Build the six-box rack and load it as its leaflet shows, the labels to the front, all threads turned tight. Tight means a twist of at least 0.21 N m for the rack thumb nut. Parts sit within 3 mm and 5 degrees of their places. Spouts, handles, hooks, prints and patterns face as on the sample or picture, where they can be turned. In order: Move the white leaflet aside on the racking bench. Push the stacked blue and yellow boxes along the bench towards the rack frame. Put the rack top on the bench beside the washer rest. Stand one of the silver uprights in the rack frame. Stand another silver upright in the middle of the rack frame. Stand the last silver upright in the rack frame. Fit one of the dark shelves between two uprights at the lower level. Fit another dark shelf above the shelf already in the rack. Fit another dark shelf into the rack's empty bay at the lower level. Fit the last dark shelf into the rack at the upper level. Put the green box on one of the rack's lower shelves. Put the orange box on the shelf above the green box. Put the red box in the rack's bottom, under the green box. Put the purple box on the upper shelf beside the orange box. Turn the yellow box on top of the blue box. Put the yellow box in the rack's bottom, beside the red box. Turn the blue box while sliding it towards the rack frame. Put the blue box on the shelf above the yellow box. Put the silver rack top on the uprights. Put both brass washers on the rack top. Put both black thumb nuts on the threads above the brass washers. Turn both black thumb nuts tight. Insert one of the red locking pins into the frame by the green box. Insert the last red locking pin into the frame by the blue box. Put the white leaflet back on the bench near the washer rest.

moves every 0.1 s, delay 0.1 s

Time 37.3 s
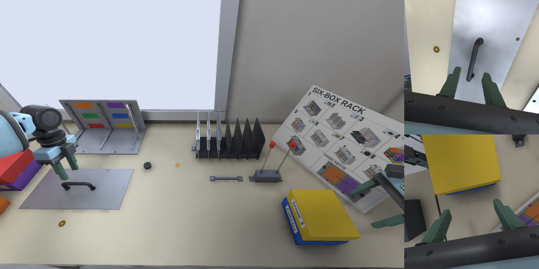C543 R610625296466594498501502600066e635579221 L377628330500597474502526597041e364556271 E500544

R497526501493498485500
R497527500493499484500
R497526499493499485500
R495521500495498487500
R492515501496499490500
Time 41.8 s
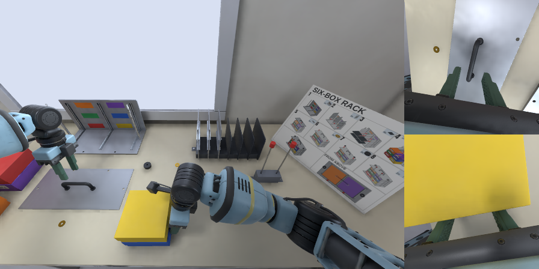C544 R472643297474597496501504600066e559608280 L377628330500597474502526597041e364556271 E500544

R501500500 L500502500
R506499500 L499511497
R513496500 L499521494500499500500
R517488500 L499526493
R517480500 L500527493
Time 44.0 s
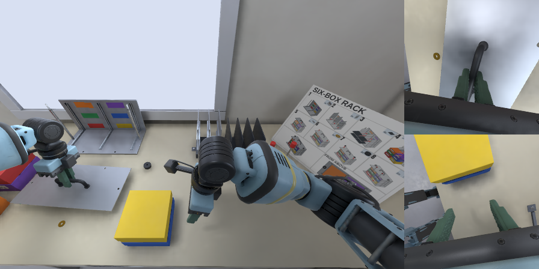C544 R489619297474596499509503600066e576594289 L376632323497597474512526596012e360557265 E500544

R519493503501509501500 L499472488500519500500
R520492503501510500500 L499471489500519500500
R520493503500510500500 L500471489500519500500
R520494503500510500500 L500472488500519500500e493488487
R521493503501509500500 L502473489500518500500
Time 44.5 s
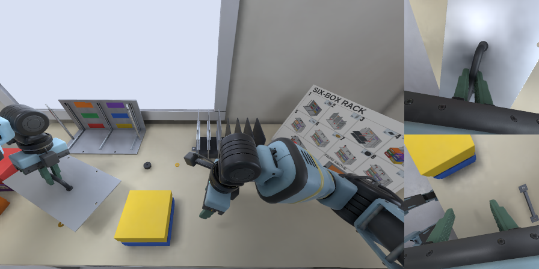C544 R499615299473596505526502596066e586592286 L376617317487597478546526585012e356551258 E500544

R521493503501509500500 L506474489499518500500
R520493502501509500500 L510476489499519500500
R520493503501510501500e520489495 L513478490500519500500
R520493503501510501500e524483496 L517480491500519500500
R521493503500509500500e521486495 L521482491500519500500
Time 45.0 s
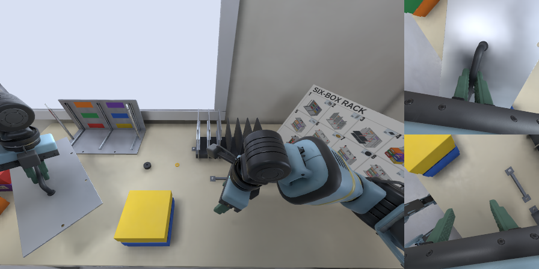C544 R510611300474596512543501590066e597587283 L380605311480597483573526563012e354548253 E500544

R521493503500509500500e518492493 L527485491500519499500
R520493503501510500500 L533488492500519499500
R520493503501510500500 L540491493500519500500
R521493503501509500500 L546494494499519500500
R521493503501509501500 L551497494499519500500
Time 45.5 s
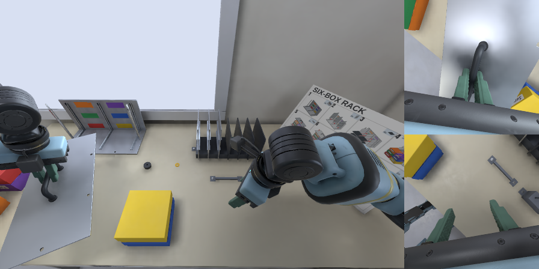C544 R521607302476595518559500581066e606584279 L398599306475597492591526532012e357546259 E500544

R520493503501509501500 L554498494500519499500e519495533
R520493503500510500500 L554499494500519499500e523494535
R521493502500510500500 L554498494500519500500e528495538
R521492503501509500500 L555498494500519499500e532496538
R521493503501509500500 L555499493500519499500e537497538
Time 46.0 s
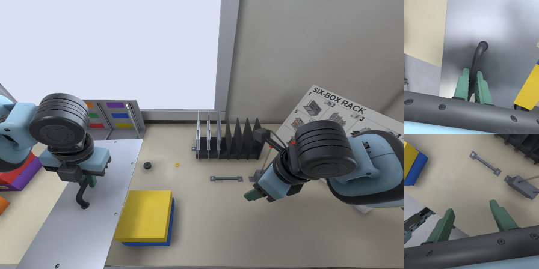C544 R533603303479595523572500569066e614580273 L426599303474596501596526497012e370545279 E500544

R520492503501510500500 L555498493500519500500e540497537
R520493502501510500500 L554499493500519500500e544497535
R521493503501509501500 L555498494500519499500e548497532
R521494503500509501500 L555498494499519499500e549495528
R521492503501510500500 L555497493500519499500e552484523
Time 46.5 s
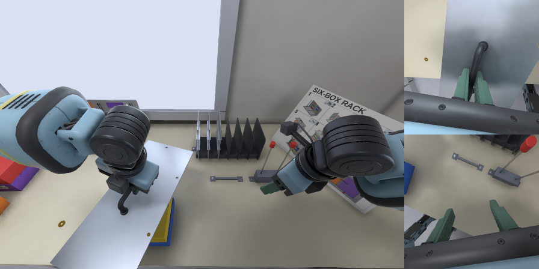C544 R544599305482594528583499555066e622576266 L456599299476597510589526463012e395543297 E500544

R520492502501510500500 L554498493500519500500e553484519
R520493502501509500500 L554499493500519500500e554492515
R521493503501509500500 L554499494500519499500e552498511
R521493503501510500500 L555498494501520499500e551500508
R520493502500510501500 L554499493500519499500e551500504
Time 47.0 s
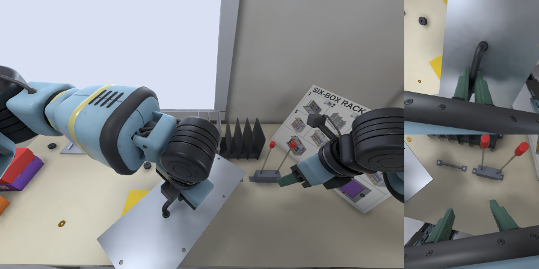C544 R555595307488594532592499539066e628571259 L485599296481597517570526433012e424539304 E500544

R520492502501509501500 L554499493500519500500e549500501
R521493502501509500500 L553502495500519500500e547502498
R521493502501509500500 L549508498500519499500e541505496
R521492503501510500500 L544514503500519499500
R520492503501510500500 L537523508501519499500
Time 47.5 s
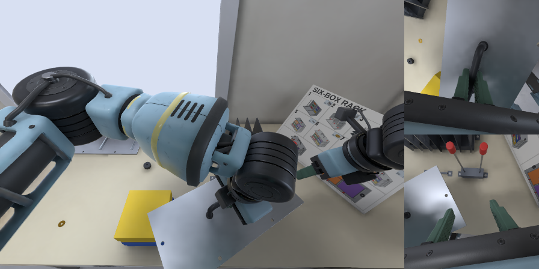C544 R566591308493593535597499522066e633565251 L513602293488597523541526412012e448541303 E500544

R520493503500509500500 L531532512501519499500e519526497
R519493503500509501500 L522539516500517500500e511530498
R518494502501508501500 L513544520500515500500e505527498
R515495501501507500500 L506545522500513500500e500523499
R513495501501506500500 L501543521500511500500e497522499
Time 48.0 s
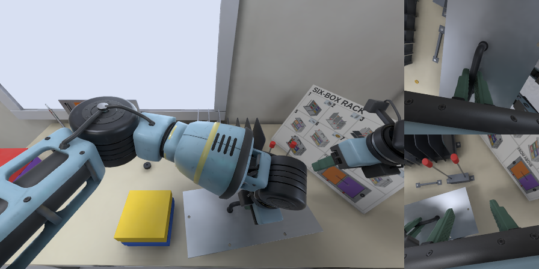C544 R577588309498593537600500506066e636560244 L526623301497597526510526404012e455555302 E500544

R510496501500505500500 L498535517500508500500e497518499
R507497501500504500500 L498524513500506500500e497512499
R504499500 L498512507e498507500
Le499502500
hold
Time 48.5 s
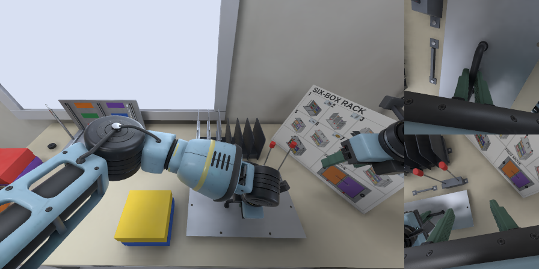C544 R581586309500593537600500499066e637558241 L527637308500597525499525403012e454561301 E500544

R499500500
L500501500
L500507500
L500514499
L500515499
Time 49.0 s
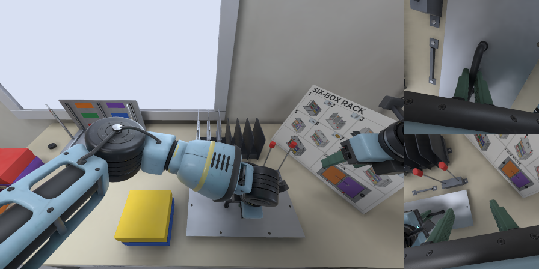C544 R581586310500593537600500499066e637559242 L526640308500597525499525403012e454564301 E500544

L500510499
L500504500
hold
hold
hold
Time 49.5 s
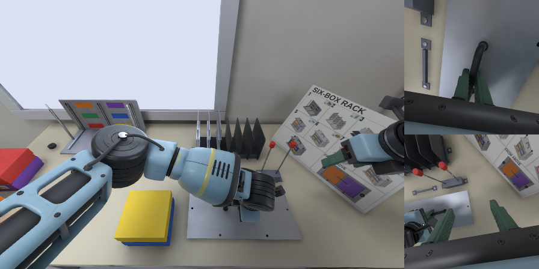C544 R581586310500593537600500499066e637558242 L527644308500597525499525403012e455566300 E500544

L500500499
L500501499
hold
hold
L499501500500500500534
hold
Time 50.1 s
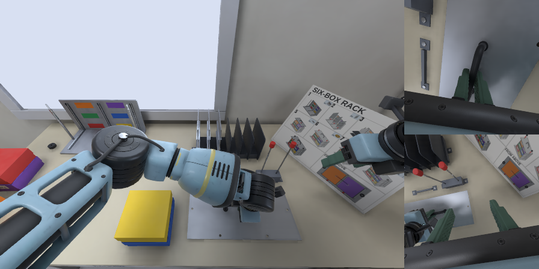C544 R581586310500593537600500499066e637558242 L527645308500597526499526403016e455567300 E500544

hold
L500500500
hold
hold
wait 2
L500488497
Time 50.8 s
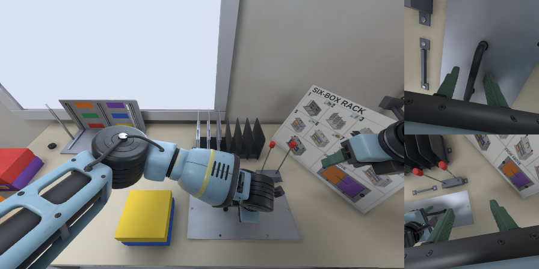C544 R581586310500593537600500499066e637559242 L526645308500597525499525403046e455567300 E500544

L500474494500500500479e498483504
L497462496501495498500e494476506
L494457500501489496500e488476507
L489462510501482494500
L485471520502475491500
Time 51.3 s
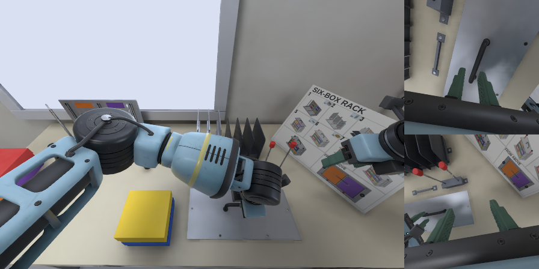C543 R581586309500593537600500499066e637558242 L524626308501596527515527405025e449556303 E500544

L483475525503472490500
L482476525502472490500
L482475525502472490500e477491503
L482475525503471490500e479490502
L483476525503471489500e480492501
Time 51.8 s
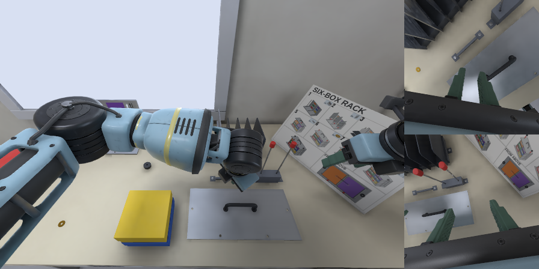C544 R581586309500593538600500499066e637558242 L515613321504594533566523428025e437552305 E500544

L482476525503471489500e481493501
L482475525503472490500
L482476525502472490500
L482476524502472490500
L483477523502473491500
